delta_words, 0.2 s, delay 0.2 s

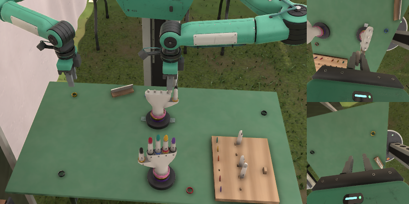R -309 916 1016, 1 100 1, 8 -1 100, 31. L 52 871 939, 0 100 -1, 5 1 100, 14. Base. Camera 1094, 0 71 70, 100 1 0

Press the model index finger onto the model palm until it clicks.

R right 0 L left 7 down 15 away 29 tipaway 1 cw 1 close 14 B500500500
